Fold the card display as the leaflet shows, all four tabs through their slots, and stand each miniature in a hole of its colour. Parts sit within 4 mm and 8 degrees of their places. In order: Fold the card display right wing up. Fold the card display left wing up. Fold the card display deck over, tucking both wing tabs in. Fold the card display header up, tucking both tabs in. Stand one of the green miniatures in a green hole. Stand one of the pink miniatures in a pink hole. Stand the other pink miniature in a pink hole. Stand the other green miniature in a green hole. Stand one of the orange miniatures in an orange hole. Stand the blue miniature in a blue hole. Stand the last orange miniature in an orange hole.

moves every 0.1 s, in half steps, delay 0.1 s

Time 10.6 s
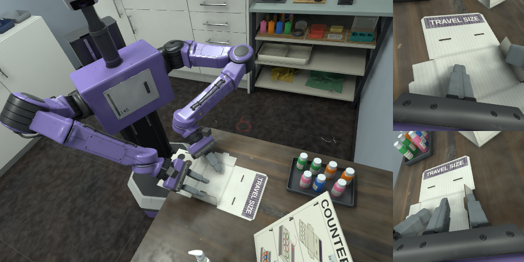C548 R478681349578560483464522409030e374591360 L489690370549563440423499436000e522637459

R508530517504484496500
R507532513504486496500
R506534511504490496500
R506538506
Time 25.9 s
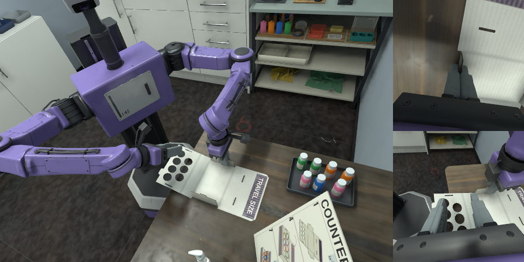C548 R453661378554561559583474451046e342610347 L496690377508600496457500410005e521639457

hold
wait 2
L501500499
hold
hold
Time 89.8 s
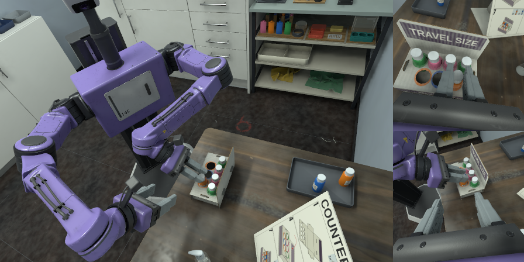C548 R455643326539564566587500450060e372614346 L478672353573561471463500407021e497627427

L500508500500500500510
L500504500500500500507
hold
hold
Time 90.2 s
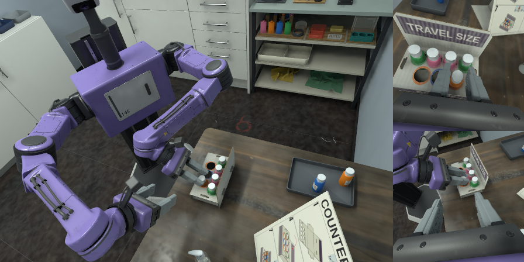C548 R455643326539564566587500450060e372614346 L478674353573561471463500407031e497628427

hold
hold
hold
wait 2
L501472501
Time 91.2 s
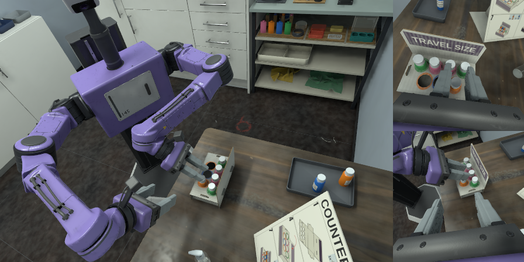C548 R454643326539564566587499450060e372614346 L482663352573562469461500408028e500623430

L619450490501518501503e567518563
L630468490500518500500
L634478488500520500500
L636488490500520500500
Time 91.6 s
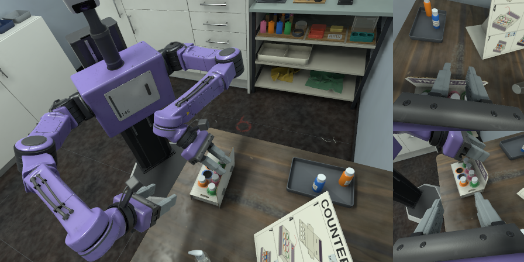C548 R455643326539564566587499450060e372614346 L500656351569562463453500412031e509625438

L636494490500520500503
L636498490500520500500
L636502490499520499500
L637504488497520500500
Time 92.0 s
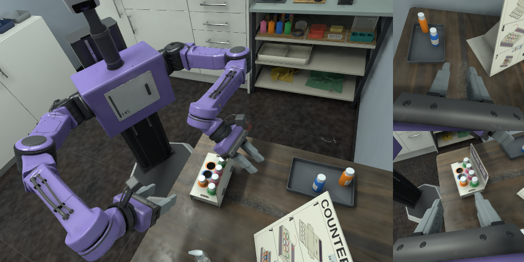C548 R455643326539564566587499450060e372614346 L523655349564563456443501418034e517632449

L634508488497520500500
L634514488499520501500
L632522488500520500500
L626530488500518500500
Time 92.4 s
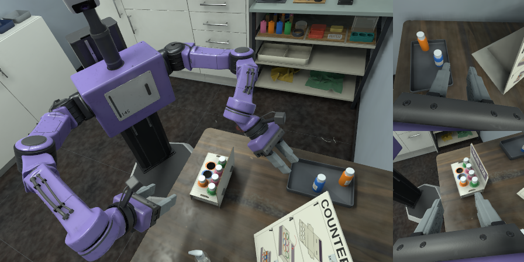C548 R455643326539564566587499450060e372614346 L549657346557563447433500426034e522638457

L615536491499516499500
L592536494499512499500
L568532495
L538520496
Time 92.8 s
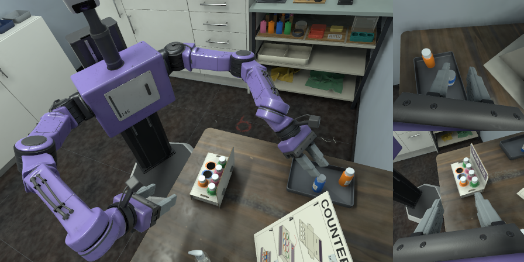C548 R455643326539564566587500450060e372614346 L566663345553563443427500432034e521642458

hold
hold
hold
L499512499
L499526499e499518499
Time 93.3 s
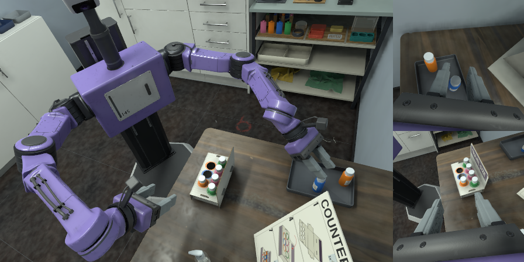C548 R455643326539564566587499450060e372614346 L568664345553562443427500432034e521643457

L499536499
L499538499
L499532499
L500526500
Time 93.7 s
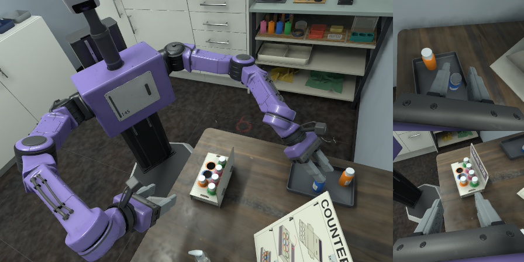C548 R455643326539564566587500450060e372614347 L568669344553562443427500432034e521646457

L500518500
hold
hold
hold
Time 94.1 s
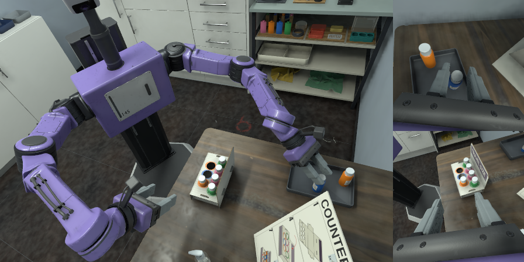C548 R455643326539564566587500450060e372614347 L568673344553562443427500432034e521647457

L499500501500500500466
hold
hold
hold
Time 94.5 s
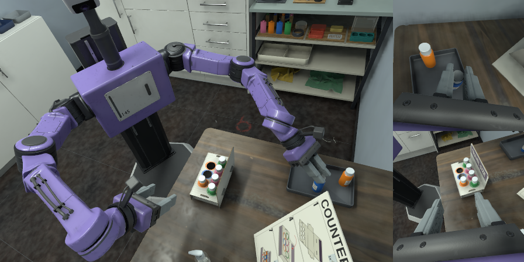C548 R455643326539564566587499450060e372614347 L568673344553562443427500432021e521647457

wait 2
L500474500
L500444500
L497404500
L489386506
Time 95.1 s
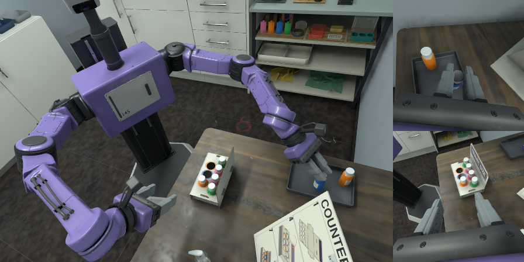C548 R455643326539564566587500450060e372614347 L568668344553562443427500432021e521646457

L463392522500496500500
L433418543500490500500
L408452560500486500500e517480548
L392480570501482501500
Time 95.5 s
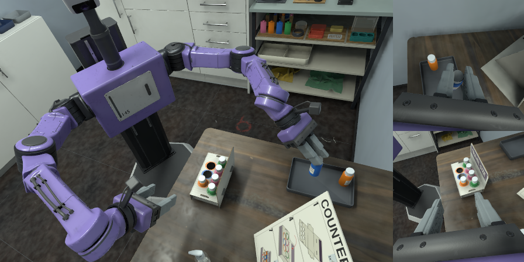C548 R455643326539564566587500450060e372614347 L559650350556562445430500429021e523637462

L386496573501482501500
L383502573501482501500
L383502575501482501500
L383502575501480501500
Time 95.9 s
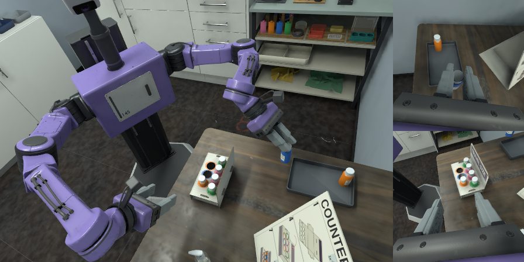C548 R455643326538564566587500450060e372615347 L539650362561562451437500422021e525634469

L383502575501480501500
L382502574501480501500e499470501
L382502574501482501500
L381502572500482500500
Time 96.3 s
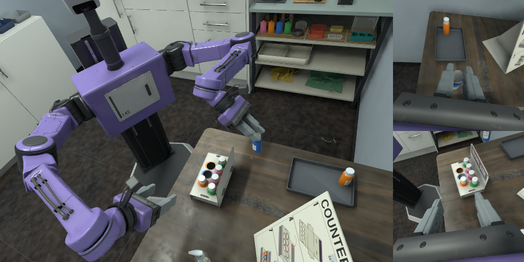C548 R455643326539564566587500450060e372615347 L522650374565562457445500417021e525630471

L379504565500480500500
L378504553501480501500
L380504515501480501500
L386504472501482501500
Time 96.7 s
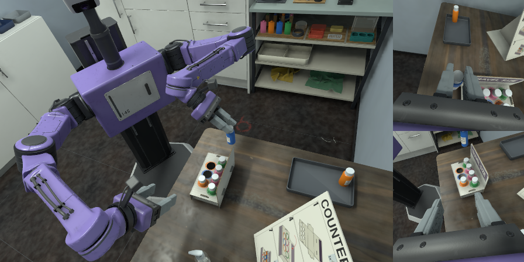C548 R455643326539564566587500450060e372614346 L502650384569562464454499411021e522622466

L404504426503484500500
L425508398500488500500
L444520392
L457538402
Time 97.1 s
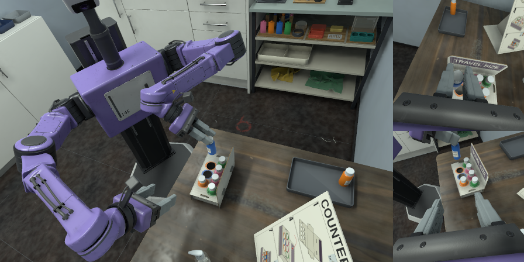C548 R455643326539564566587499450060e372614346 L486651372573563471463500407021e511614446

L472552432
L485554462
L493540484500502500500
hold
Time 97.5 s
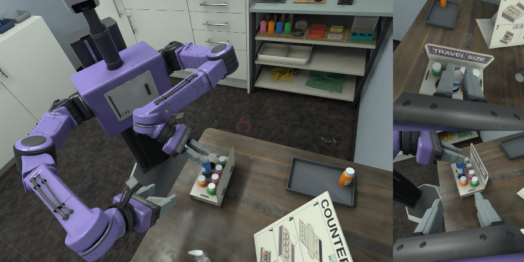C548 R455643326539564566587500450060e372614346 L482659361573562471463500407021e503619435

hold
hold
hold
L500506503
L497512503
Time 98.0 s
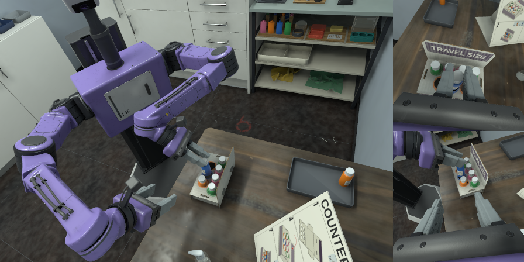C548 R455643326539564566587500450060e372614346 L481661361573562471463500407021e503621434

L497520503
L497524503
L499532501
L500538500
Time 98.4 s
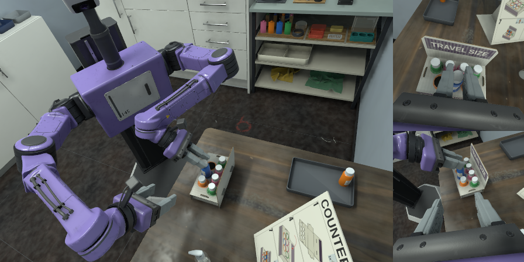C548 R455643326539564566587500450060e372614346 L481664361573562471463500407021e503622433

L500544500e504532496
L500542500e504534496
L500534500
L500524500
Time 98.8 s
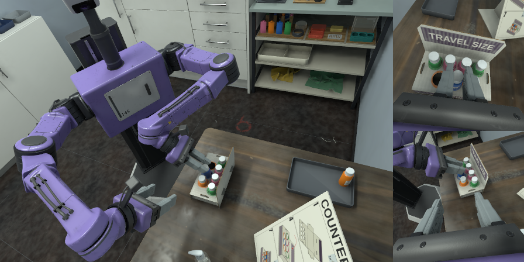C548 R455643326539564566587500450060e372614346 L481672361573562471463500407021e504628432

L500516500
L500508500500500500510
L500504500500500500507
hold
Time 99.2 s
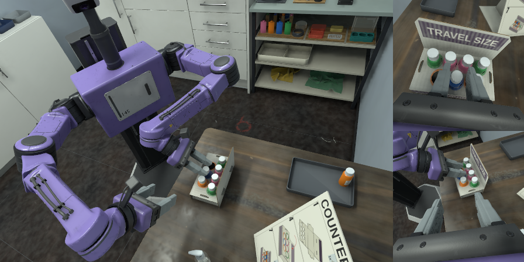C548 R455643326539564566587499450060e372614346 L481674361573562471463500407028e504629432

hold
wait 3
L500470503
L503444509
L515428535500502500500
